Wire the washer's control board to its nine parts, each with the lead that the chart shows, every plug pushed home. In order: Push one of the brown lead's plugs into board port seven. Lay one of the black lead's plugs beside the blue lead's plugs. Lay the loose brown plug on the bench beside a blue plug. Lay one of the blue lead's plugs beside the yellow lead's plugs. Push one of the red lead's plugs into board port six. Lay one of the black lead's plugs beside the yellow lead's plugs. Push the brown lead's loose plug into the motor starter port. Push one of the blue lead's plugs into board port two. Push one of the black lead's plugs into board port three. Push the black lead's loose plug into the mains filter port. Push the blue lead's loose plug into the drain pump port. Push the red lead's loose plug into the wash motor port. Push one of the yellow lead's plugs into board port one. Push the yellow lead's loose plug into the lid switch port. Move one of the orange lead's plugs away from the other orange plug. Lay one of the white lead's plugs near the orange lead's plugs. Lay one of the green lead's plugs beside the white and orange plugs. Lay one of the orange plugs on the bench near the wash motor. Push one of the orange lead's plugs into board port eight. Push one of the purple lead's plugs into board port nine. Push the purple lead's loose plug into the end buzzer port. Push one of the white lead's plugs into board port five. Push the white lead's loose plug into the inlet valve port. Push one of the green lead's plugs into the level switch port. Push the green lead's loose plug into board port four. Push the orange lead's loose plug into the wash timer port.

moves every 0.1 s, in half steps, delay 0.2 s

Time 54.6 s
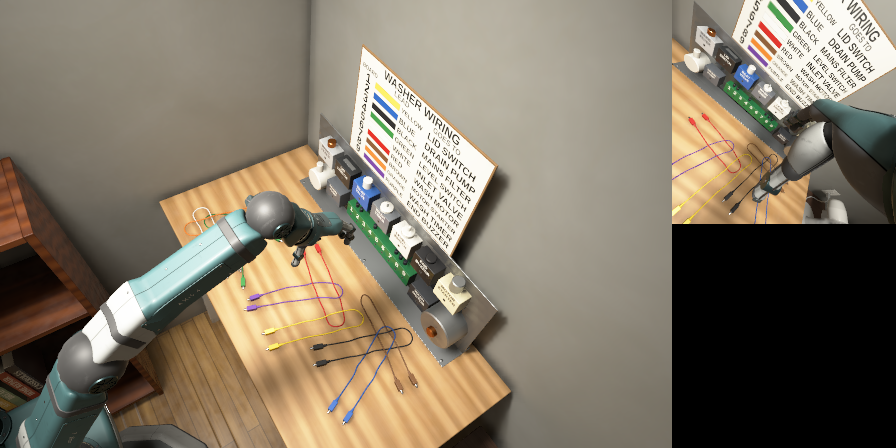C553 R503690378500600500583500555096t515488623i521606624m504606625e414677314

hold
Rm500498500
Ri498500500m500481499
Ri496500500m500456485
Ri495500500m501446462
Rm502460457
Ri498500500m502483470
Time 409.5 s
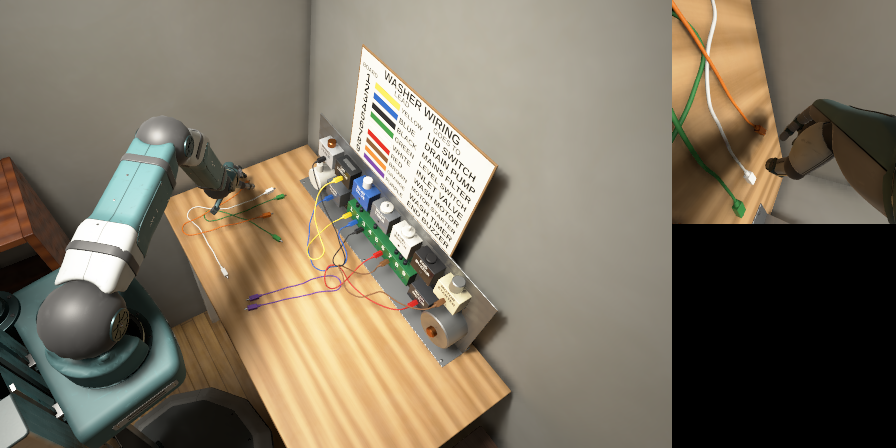C553 R445768494557572540443500582021t515522624i515572625m506544574e427652406

R491544509
R495532502503498499500
R496516500
R498506499
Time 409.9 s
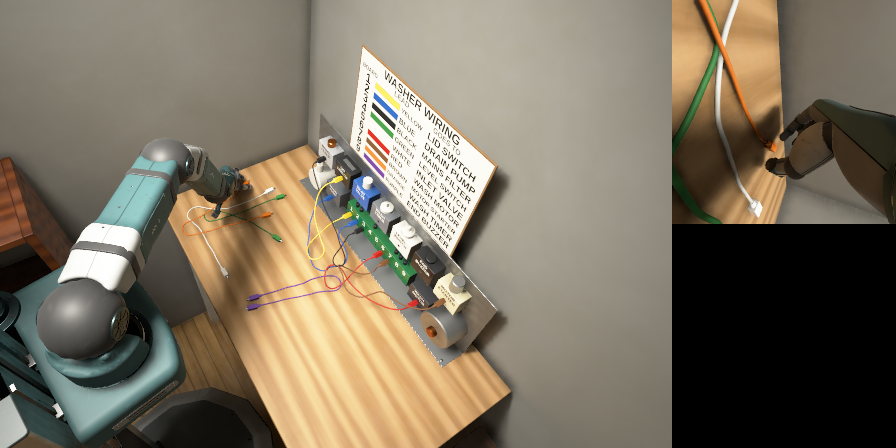C553 R443777497558569543440500580021t515522624i515572625m506544574e426663406

hold
Rt500506500i500497500
hold
Rt500505500i500497500
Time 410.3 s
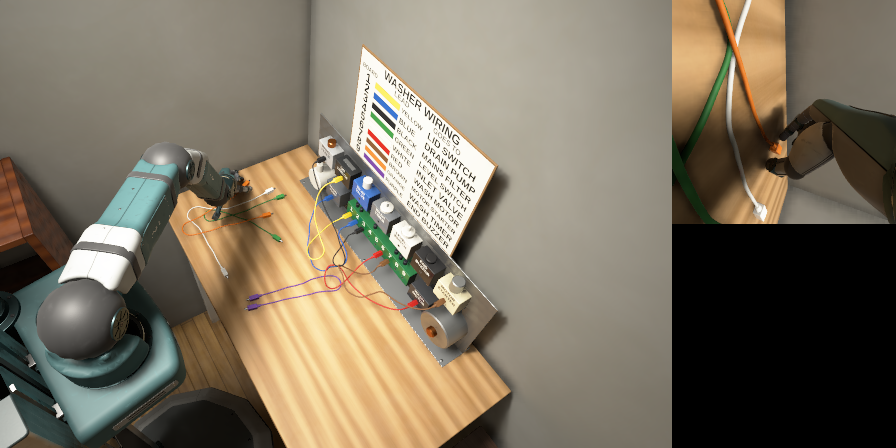C553 R443778497558569544440500580019t515523624i515571625m506544574e426664406

Rt500505500i500497500
Rt500504500i500497500
Rt500504500i500497500
Rt500504500i500497500
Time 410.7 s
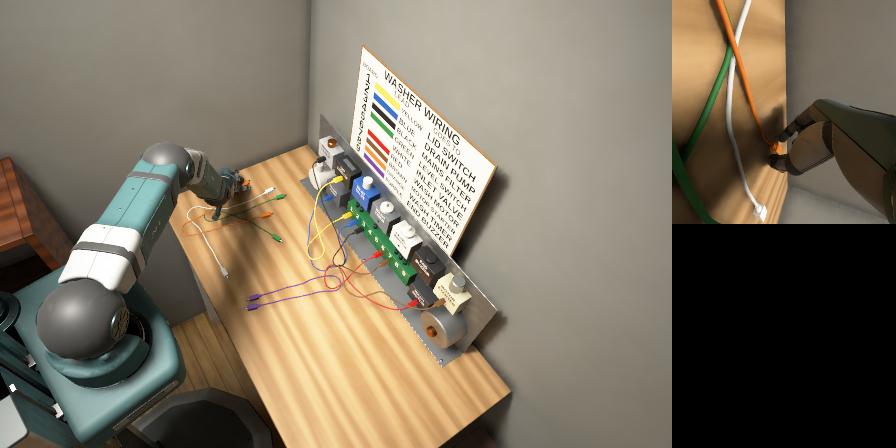C553 R442778497558569544440500580012t515529624i516568625m506544574e426664406

Rt500504500i500497500
Rt500504500i500497500
Rt500504500i500502500
Rt500504500
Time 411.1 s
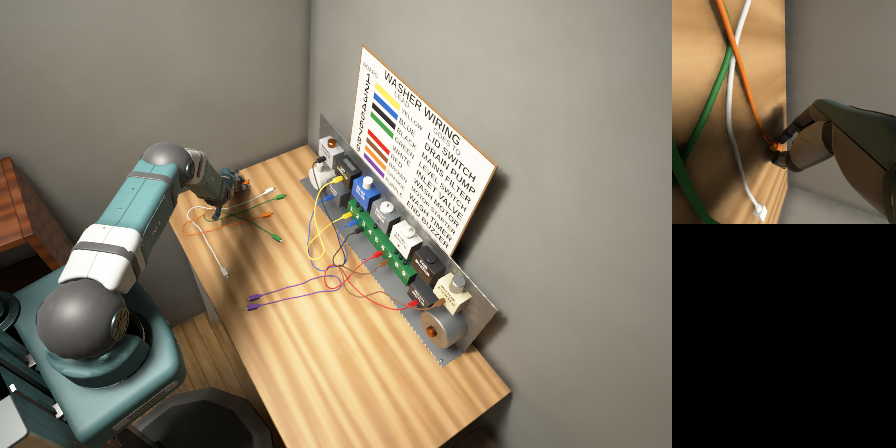C553 R443778497558569544440500580005t515534624i516564625m506544574e426664406

Rt500505500
Rt500505500
Rt500505500i500501500
Rt500503499i500498500
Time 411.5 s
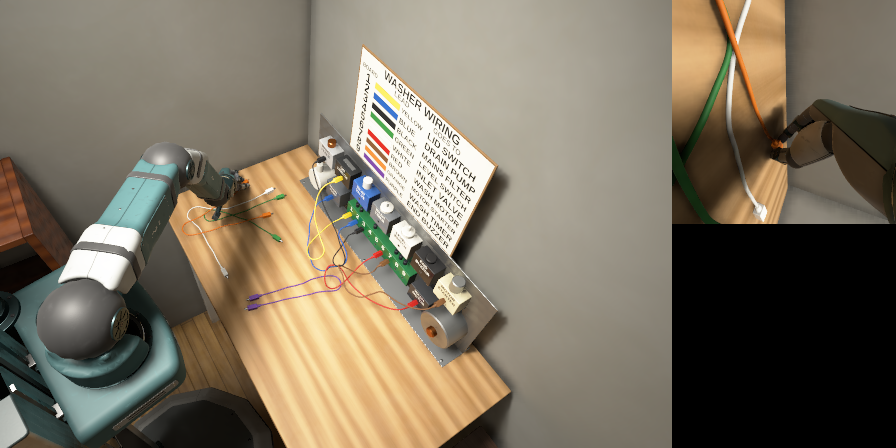C553 R443778497558569544440500580002t515539625i516567625m506544574e426664406

Rt501507497i501491498m500500497
Rt501512495i501485496
Rt501512495i502485496m500500497
Rt501513495i502485496m500500497
